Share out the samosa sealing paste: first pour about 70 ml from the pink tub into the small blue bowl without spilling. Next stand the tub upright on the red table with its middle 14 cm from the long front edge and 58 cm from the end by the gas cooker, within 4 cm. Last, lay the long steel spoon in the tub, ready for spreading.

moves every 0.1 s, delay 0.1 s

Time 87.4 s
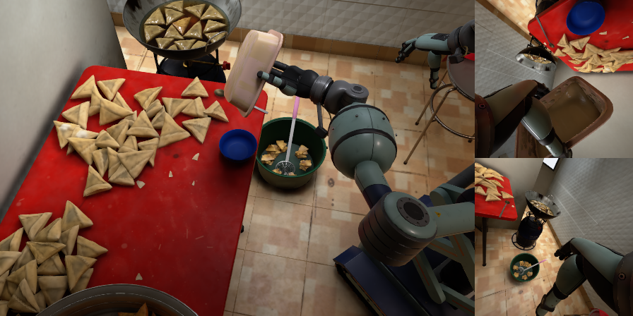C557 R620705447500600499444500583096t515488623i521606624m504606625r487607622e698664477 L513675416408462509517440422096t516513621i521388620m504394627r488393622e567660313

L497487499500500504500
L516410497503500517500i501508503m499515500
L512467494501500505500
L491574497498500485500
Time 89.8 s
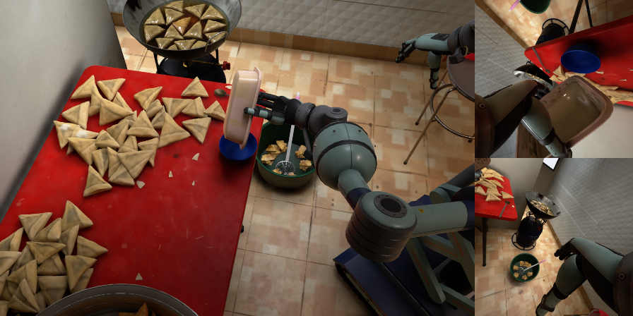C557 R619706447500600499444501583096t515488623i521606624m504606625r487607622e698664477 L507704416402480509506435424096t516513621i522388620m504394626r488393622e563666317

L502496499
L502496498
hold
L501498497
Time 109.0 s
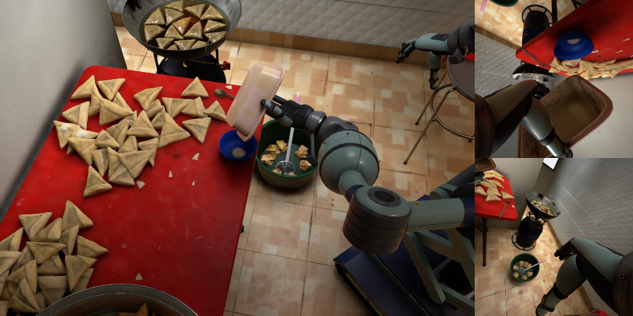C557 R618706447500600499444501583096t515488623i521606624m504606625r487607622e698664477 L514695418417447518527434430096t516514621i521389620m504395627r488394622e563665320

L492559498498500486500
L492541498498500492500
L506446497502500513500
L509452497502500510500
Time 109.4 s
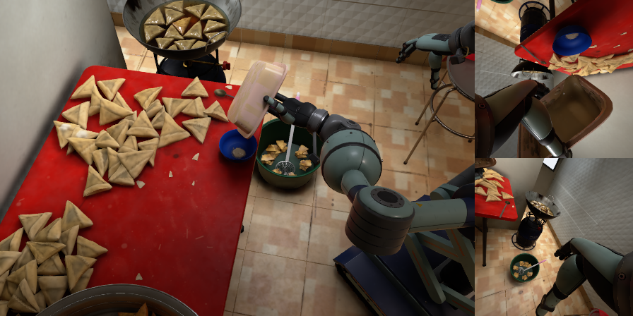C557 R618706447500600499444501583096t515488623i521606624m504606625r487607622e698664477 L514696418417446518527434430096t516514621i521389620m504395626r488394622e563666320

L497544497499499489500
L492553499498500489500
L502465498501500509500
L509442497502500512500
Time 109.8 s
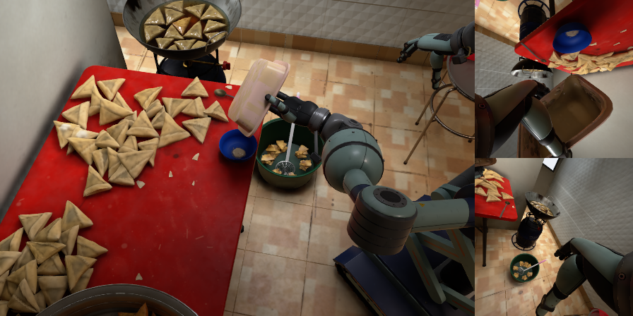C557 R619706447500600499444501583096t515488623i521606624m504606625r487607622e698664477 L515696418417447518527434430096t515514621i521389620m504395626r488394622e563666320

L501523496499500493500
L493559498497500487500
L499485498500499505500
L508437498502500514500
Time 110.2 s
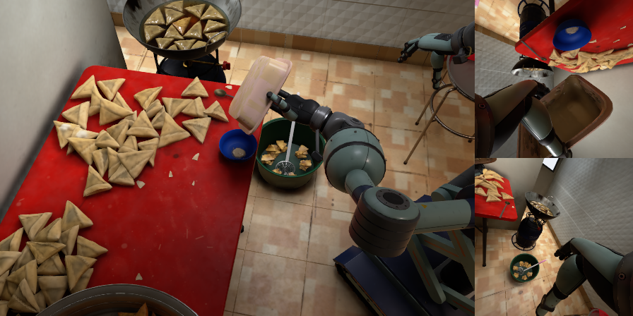C557 R619705447500600499444500583096t515488623i521606624m504606625r487607622e698664477 L515696417417447518527434430096t515514621i521389620m504395627r488394622e563665320

L504502497500500498500
L494561497498500486500
L496506498500500500500
L507437498502500514500
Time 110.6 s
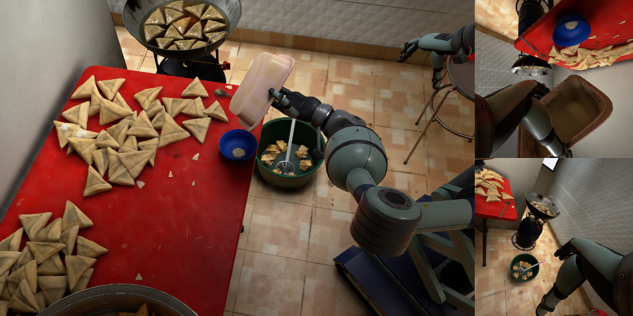C557 R620705447500600499444500583096t515488623i521606624m504606625r487607622e698664477 L516694417418446518528435430096t515514621i521389620m504395627r488394622e563665320

L505484497501500502500
L495560497498500486500
L495523498499500496500
L506439498502500514500e506485498
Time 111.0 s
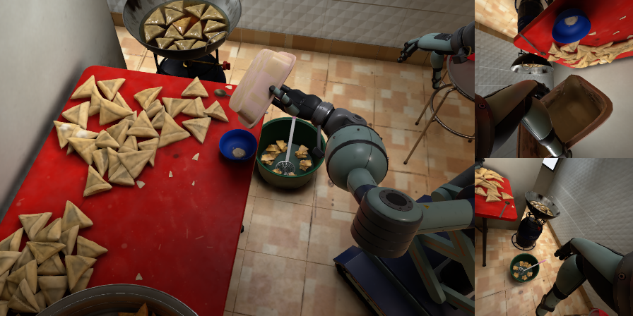C557 R620705447500600499444500583096t515488623i521606624m504606625r487607622e698664477 L516693417418446518528435429096t515514621i521389620m504395627r488394622e563665320

L507467497501500506500e502492505
L496556497498499487500e490510525
L493539498498499492500e493504521
L504449498501500512500
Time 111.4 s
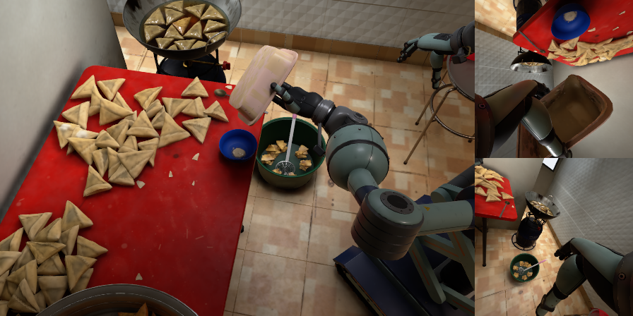C557 R620705447500600499444500583096t515488623i521606624m504606625r487607622e698664477 L516692417419445517529436429096t515514621i521389620m504395627r488394622e563666319

L508452498502501510500
L499543497499500489500
L493552497498499489500
L502464498501499509500
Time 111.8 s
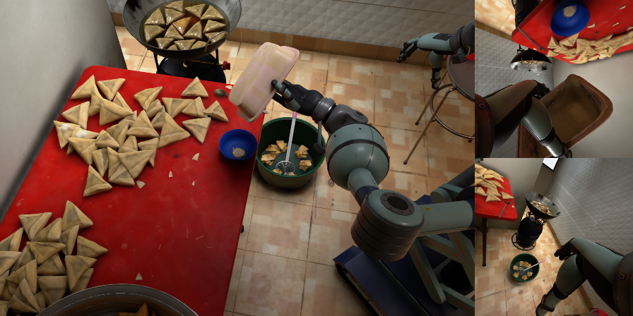C557 R620705447500600499444500583096t515488623i521606624m504606625r487607622e698664477 L517690418419444517529436429096t515514621i521389620m504395627r488394622e563665319

L508442498
L501524497499500493500t497483503i499510504
L493559497497500487500
L499485498500500504500
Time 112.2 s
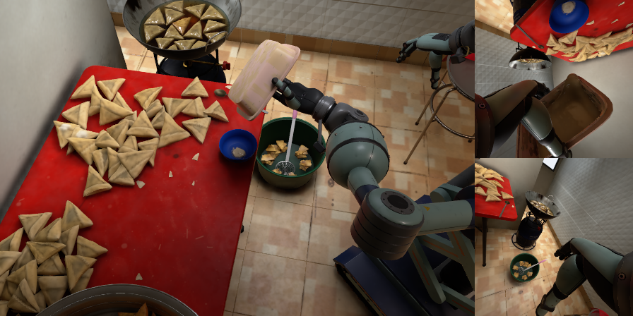C557 R620705447500600499444500583096t515488623i521606624m504606625r487607622e698664477 L517687418420442517531437429096t515514621i521389620m504395627r488394622e564664319

L508438498502500514500
L504503497500500498500
L494561497498500486500
L496505497500500500500
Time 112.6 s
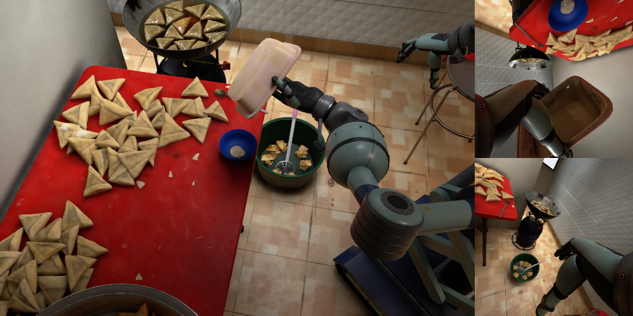C557 R620705447500600499444501583096t515488623i521606624m504606625r487607622e698664477 L517685418421441517532437429096t516514621i521388620m503395627r488394622e564664318

L507436498502500515500
L505484498500500502500
L495561497498500485500
L495523497499500496500
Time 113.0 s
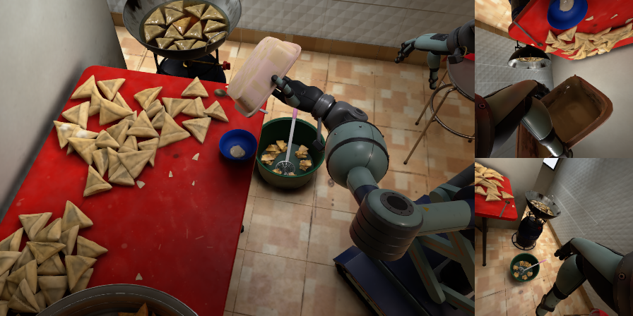C557 R619705447500600499444501583096t515488623i521606624m504606625r487607622e698664477 L517683418422439517533438429096t516514621i520389620m503395627r488394622e564663317

L506440498502500515500t495483503i501511503m501515501
L507466498501500507500
L496555497498499486500
L493539497498499491500
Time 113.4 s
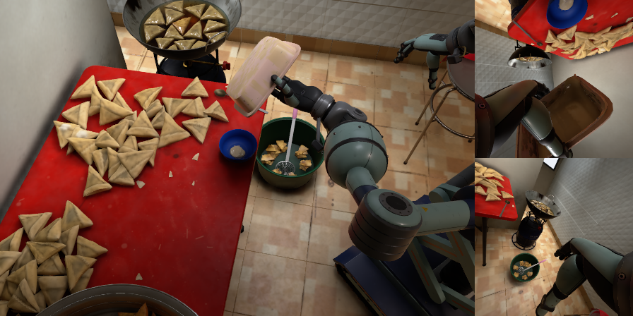C557 R619706447500600499444501583096t515488623i521606624m504606625r487607622e698664477 L517681418423438517533439428096t516514621i521389620m504395627r488394622e565663317

L504448498502500513500
L508452498502501510500
L499543497498500489500
L493551497498499489500
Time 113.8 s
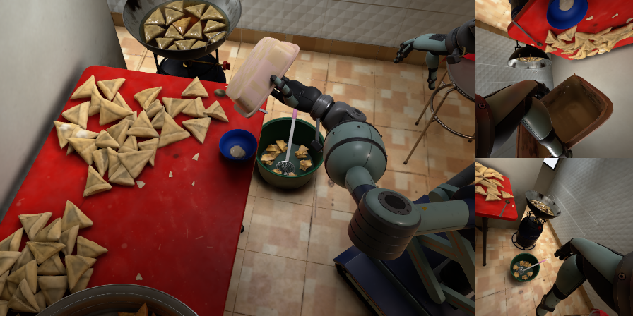C557 R619706447500600499444501583096t515488623i521606624m504606625r487607622e698664477 L517680418424438517534439428096t515514621i521389620m504395627r488394622e565663317

L502464498501500509500
L508443498502500512500
L501524497499500493500
L493559497498500487500
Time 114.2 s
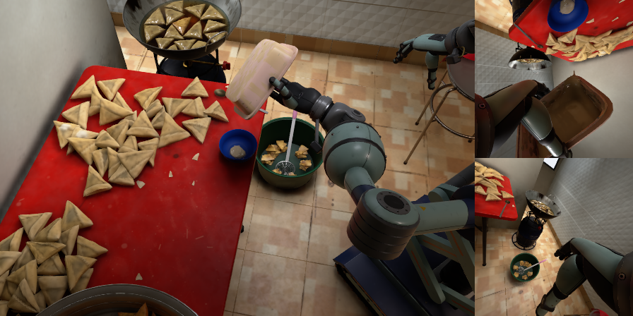C557 R618706447501600499444501583096t515488623i521606624m504606625r487607622e698664477 L517681418423438517534439428096t515514621i521389620m504395627r488394622e565663317

L499485497500500505500
L508437498502500514500
L504502498500500498500
L494561498498500486500
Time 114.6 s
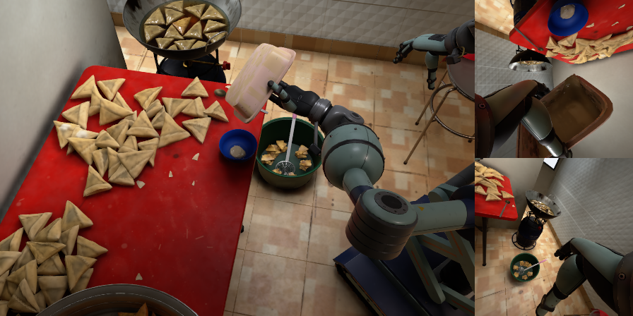C557 R618706447501600499444501583096t515488623i521606624m504606625r487607622e698664477 L516681418423438517534439429096t516514621i521389620m504395627r488394622e565663317

L496505497500499500500
L507437497502500515500
L506483498500500503500
L493569498497500483500
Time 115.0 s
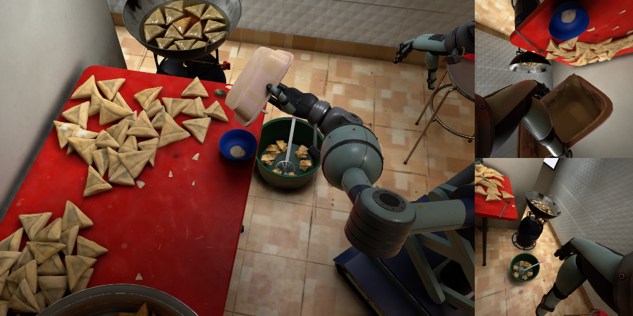C557 R618706447501600499444501583096t515488623i521606624m504606625r487607622e698664477 L516683418423438517534439429096t516514621i521389620m504395627r488394622e565663317

L486579499497500482500
L491535499
hold
hold
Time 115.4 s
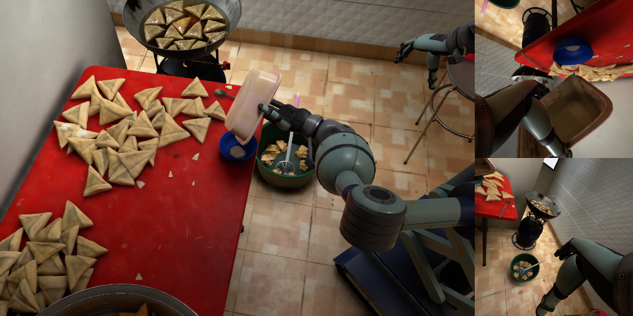C557 R618706447501600499444501583096t515488623i521606624m504606625r487607622e698664477 L512705418414453518522432430096t515514621i521389620m504395627r488394622e562667322

hold
hold
hold
L501498498
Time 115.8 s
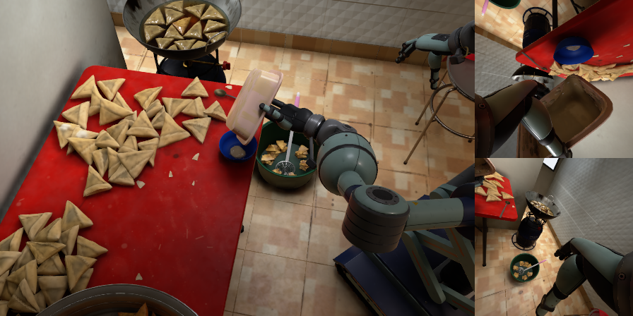C557 R619706447500600499444501583096t515488623i521606624m504606625r487607622e698664477 L513704418414453518522432430096t515514621i521389620m504395627r488394622e562667322

hold
hold
hold
hold
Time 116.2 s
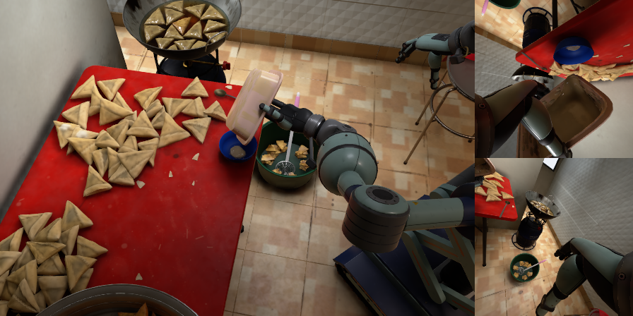C557 R619706447500600499444501583096t515488623i521606624m504606625r487607622e698664477 L513704418414453518522432430096t515514621i521389620m504395627r488394622e562667322

hold
hold
L500498498
hold
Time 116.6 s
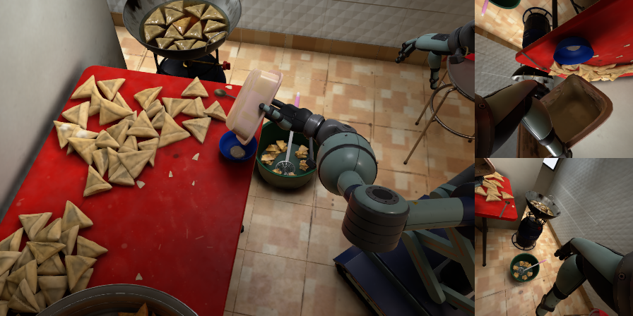C557 R619706447500600499444501583096t515488623i521606624m504606625r487607622e698664477 L513704418414453518522432430096t515514621i521389620m504395627r488394622e562667322

hold
hold
L508447497502500510500
L514395496503500521500
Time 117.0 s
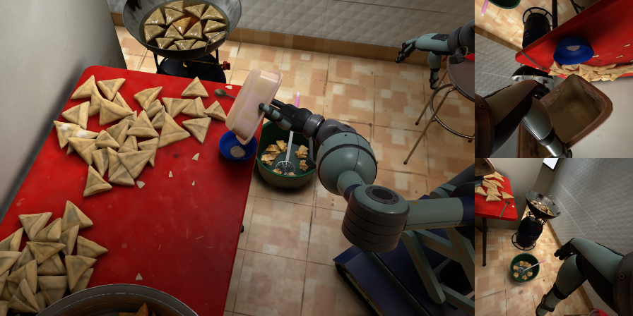C557 R619706447500600499444501583096t515488623i521606624m504606625r487607622e698664477 L513704418414453518522432430096t515514621i521389620m504395627r488394622e562667322

L513407494503499518500e509480492
L501503496500499499500
L487589500498500483500
L490563500498500489500
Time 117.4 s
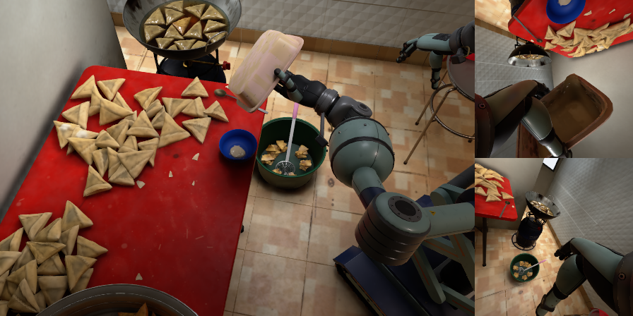C557 R619705447500600499444500583096t515488623i521606624m504606625r487607622e698664477 L517678417423439517533438428096t515514621i521389620m504395627r488394622e565663316

L505464498501500508500
L516399495503500519500
L509462494501500507500
L492561498498500488500
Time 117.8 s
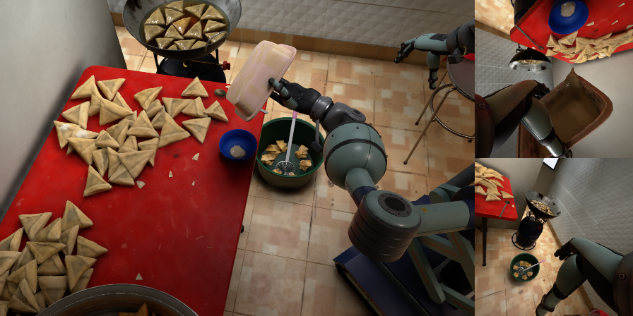C557 R619706447500600499444501583096t515488623i521606624m504606625r487607622e698664477 L517676417424437517535440428096t516514621i521389620m504395627r488394622e565663315

L484592501497499483500t497483503r500508502
L497507499500499499500
L514413497503500516500
L514425494
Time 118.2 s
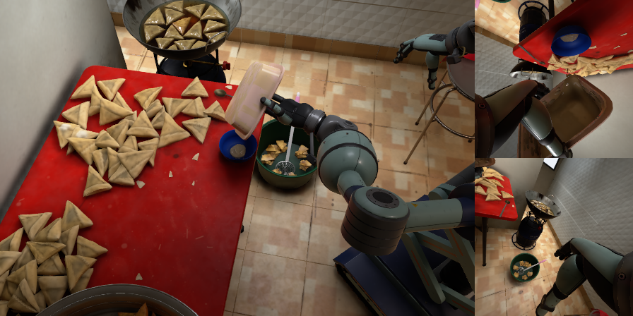C557 R618707448501600499444501583096t515488623i521606624m504606625r487607622e698664477 L513694418418446517528435430096t516514621i521389620m504395627r488394622e563666319

L498525496499500495500
L483599501497500481500
L491547501498500492500
L509445497501500511500
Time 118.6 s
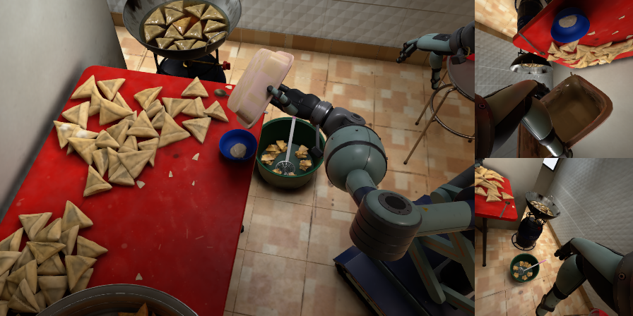C557 R619706447500600499444501583096t515488623i521606624m504606625r487607622e698664477 L514694417417447517527435429096t516514621i521389620m504395627r488394622e563666319

L517401494503500518500
L506481495501500503500
L488578500498500485500
L485581501497500485500
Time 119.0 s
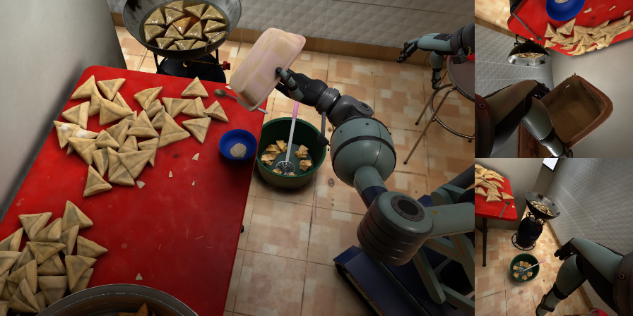C557 R620705446500600500444500583096t515488623i521606624m504606625r487607622e698664477 L518676417424437516534440428096t516514621i521389620m504395627r488394622e565662316

L501485498500500503500
L516402495503500519500
L512443494502500511500
L495544498498499491500
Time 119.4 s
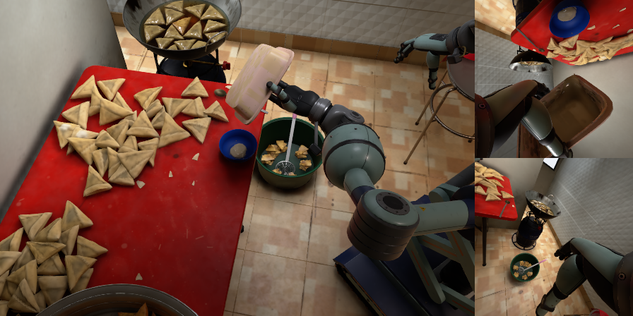C557 R619706447500600499444501583096t515488623i521606624m504606625r487607622e698664477 L517678417424438517534439428096t516514621i521389620m504395627r488394622e565663316

L483599502496499481500
L494526500499500495500
L511428496502501514500
L516411493503500516500t494483503
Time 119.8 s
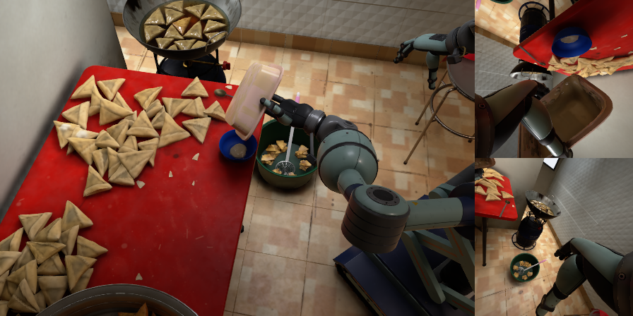C557 R618707448501600499444501583096t515488623i521606624m504606625r487607622e698664477 L513696418417447517527434430096t517514621i521389620m504395627r488394622e563666320

L502503495500499499500
L486591502497500483500
L488565501498500488500
L505464497501500507500
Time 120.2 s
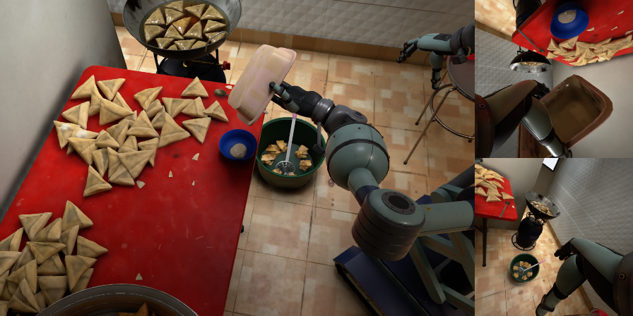C557 R619706447500600499444501583096t515488623i521606624m504606625r487607622e698664477 L515692417418445517528435429096t515514621i521389620m504395627r488394622e563665319

L517399494503500519500e510478491
L509462495501500507500
L491562499498500488500
L484592501497500483500
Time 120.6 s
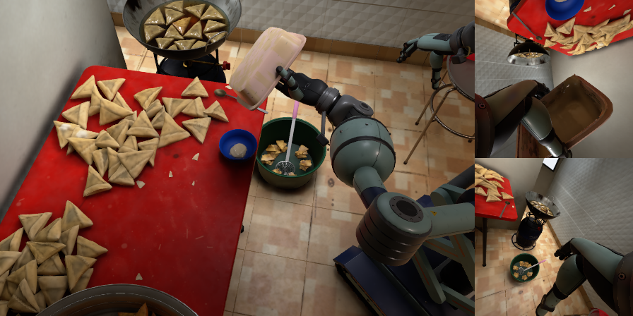C557 R620705446500600500444500583096t515488623i521606624m504606625r487607622e698664477 L518674417425436516535440428096t515514621i521389620m504395627r488394622e565662315

L497506499500500499500
L514412496503500517500
L515425494502500514500
L498524497499499495500
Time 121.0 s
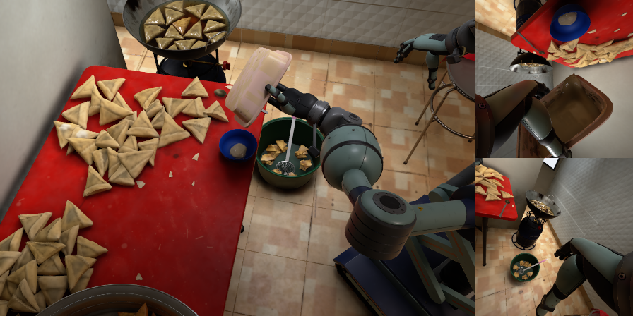C557 R618706447500600499444501583096t515488623i521606624m504606625r487607622e698664477 L516681418423439517533439428096t515514621i521389620m504395627r488394622e565663316

L483598501497500481500t497483503
L491547500498500491500
L509445497501500511500
L517402495503500518500
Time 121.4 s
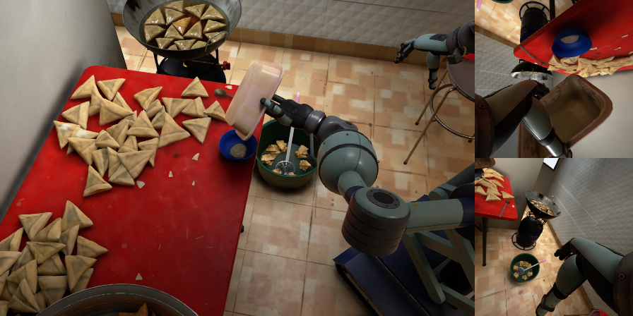C557 R618707448501600499444501583096t515488623i521606624m504606625r487607622e698664477 L513698418416448518526434430096t516514621i521389620m504395627r488394622e563666319

L505482495501500503500
L488577500498500485500
L486579501497499485500
L502485498500500503500
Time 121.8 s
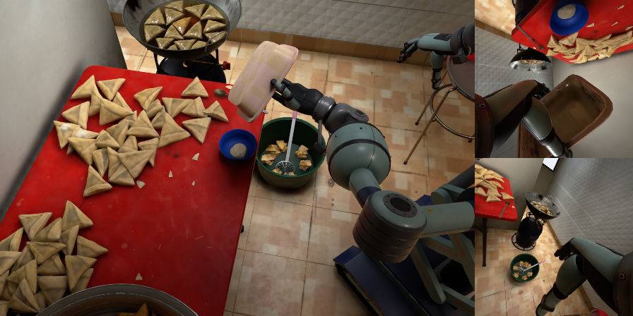C557 R619705447500600499444500583096t515488623i521606624m504606625r487607622e698664477 L515689417419444517529436429096t516514621i521389620m504395627r488394622e564665318

L516402495503500519500
L511443494502500511500
L494545498498500491500
L483599501497500481500
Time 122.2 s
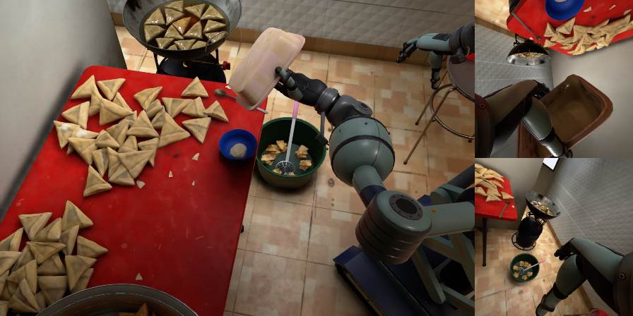C557 R620705446500600499444500583096t515488623i521606624m504606625r487607622e698664477 L518673417425435516536441428096t516514621i521389620m504395627r488394622e566661315

L494526499499500495500
L512428496502500514500
L516411494503500516500
L502503496500499499500
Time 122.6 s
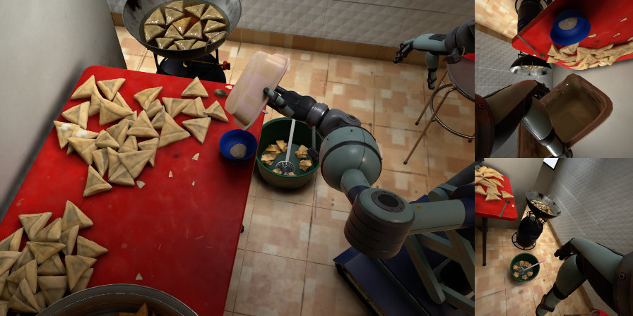C557 R618706447501600499444501583096t515488623i521606624m504606625r487607622e698664477 L515684418422440517532438429096t516514621i521389620m504395627r488394622e565663317

L485591501497500483500
L488565501498500488500
L505464497501500507500
L517398495503500519500e510477491
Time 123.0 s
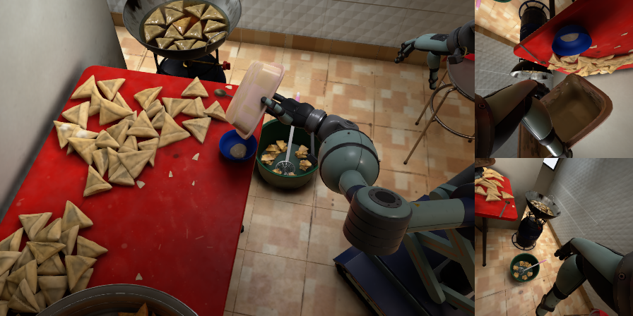C557 R618706448501600499444501583096t515488623i521606624m504606625r487607622e698664477 L513698418416448517526434430096t516514621i521389620m504395627r488394622e563666320

L509462495501500507500
L491563499498500488500
L484592501497500483500
L498506499499500499500
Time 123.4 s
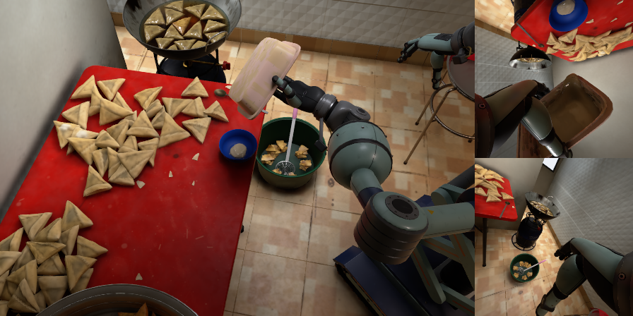C557 R619705447500600499444500583096t515488623i521606624m504606625r487607622e698664477 L516686417420442517530437429096t516514621i521389620m504395627r488394622e564665318

L514412496502500516500
L514425494
L498524496500499495500
L483602501497500481500
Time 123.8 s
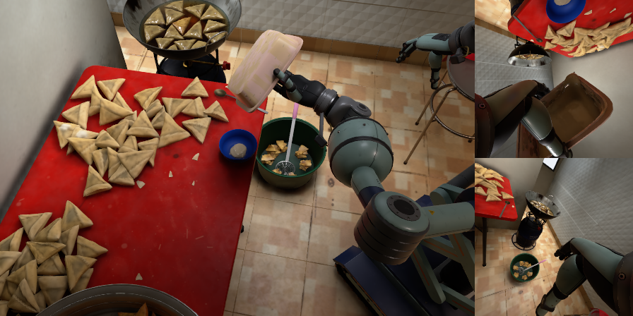C557 R620705447500600499444500583096t515488623i521606624m504606625r487607622e698664477 L518673417425436516535440428096t516514621i521389620m504395627r488394622e566662315

L485588501497500484500
L497536498
L504500497500500499500
hold
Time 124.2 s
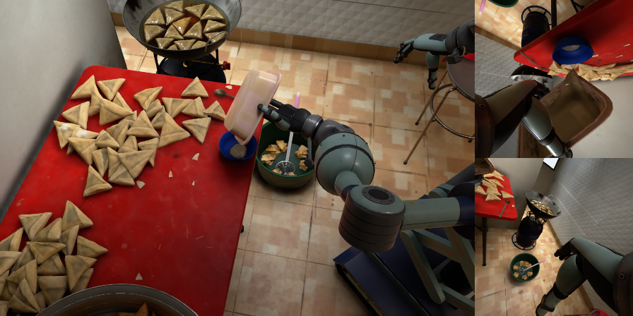C557 R618706447501600499444501583096t515488623i521606624m504606625r487607622e698664477 L512705418414452518524433430096t516514621i521389620m504395627r488394622e562668322

hold
hold
hold
L502496497
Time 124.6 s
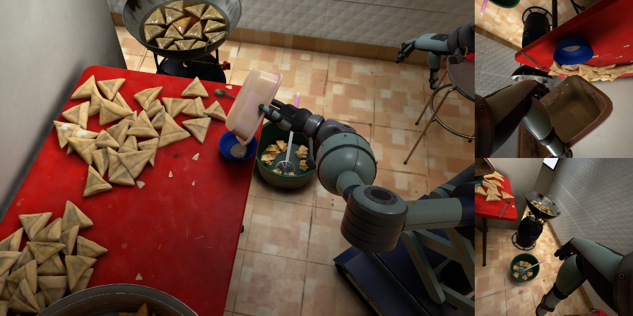C557 R618706447500600499444501583096t515488623i521606624m504606625r487607622e698664477 L513705418414453518523432430096t516514621i521389620m504395627r488394622e562668322

L502496497
L502496498t495483503r502508502
hold
hold
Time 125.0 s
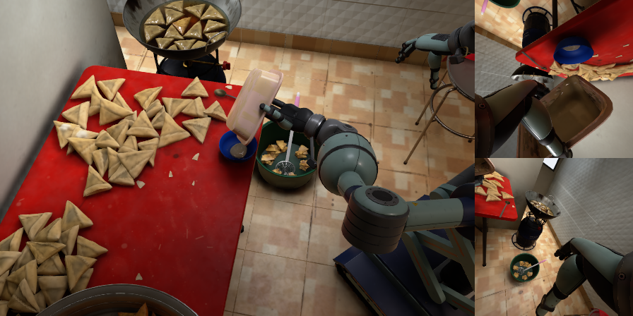C557 R619706447500600499444501583096t515488623i521606624m504606625r487607622e698664477 L513704417414453518523432430096t516514621i521389620m504395627r488394622e562667321

hold
hold
hold
L501498498
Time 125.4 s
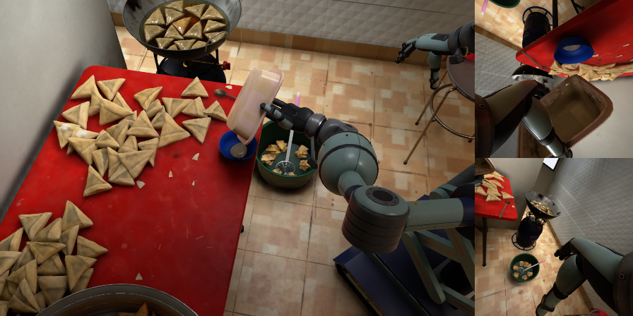C557 R619706447500600499444501583096t515488623i521606624m504606625r487607622e698664477 L514703417414452518523432430096t516514621i521389620m504395627r488394622e562667321

L502490498500500502500
L507449497501501510500
L513404496502502519500
L513410495502502518500
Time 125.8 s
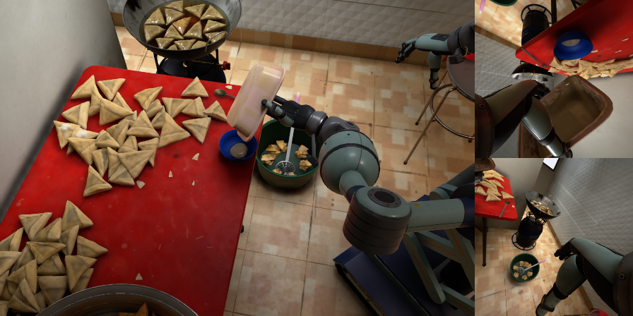C557 R619706447500600499444501583096t515488623i521606624m504606625r487607622e698664477 L515696418417448518526434430096t516514621i522389620m504395627r488394622e563666319

L502497497500501501500
L488583500498501485500
L489570500
L503475497500500505500
